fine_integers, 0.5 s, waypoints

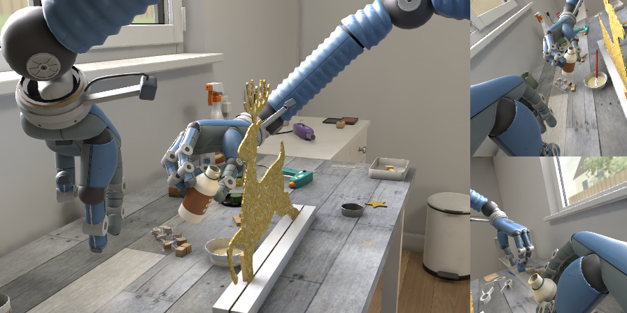R 819 103 129, -23 77 -59, 75 53 40, 43, tips 26 39 198, 42 107 199, 11 108 199, -19 69 90. L 840 402 147, 0 0 -100, -50 87 0, 34, tips 26 -44 198, 42 -105 200, 11 -105 199, -18 -65 106. Camera 352 996 441, 39 -89 -24, -92 -40 -1
81929,10350,12917,-8977,-22154,-9460,4297,2615,3874,19806,4249,10693,19938,1107,10830,19861,-1856,6872,9030,83970,40207,14728,8125,-30336,-55,3447,2604,-4440,19760,4190,-10468,20008,1112,-10486,19900,-1846,-6473,10600

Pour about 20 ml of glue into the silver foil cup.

87928,-958,11370,-13842,-16750,-9921,2823,3041,8334,18414,3962,8497,19312,1001,8966,19211,-1855,6881,9032,83969,40236,14737,8129,-30338,-65,3474,2618,-4446,19762,4190,-10464,20010,1112,-10481,19904,-1846,-6434,10554
